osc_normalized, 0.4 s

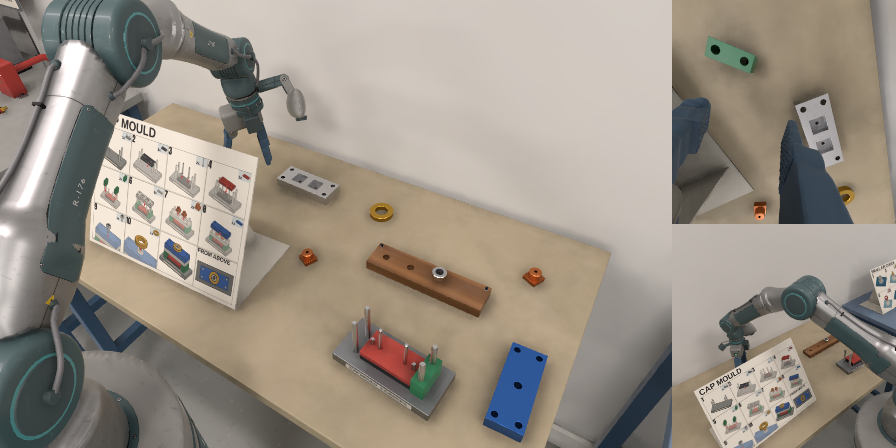R 606 404 100, 9 -5 -99, 92 -39 10, 77. Base. Camera 154 -426 758, 45 57 -69, 75 -66 -6

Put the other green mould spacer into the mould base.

[-0.134, 0.427, -0.102, -0.007, -0.005, -0.113, -0.70, 0.000, 0.000, 0.000]
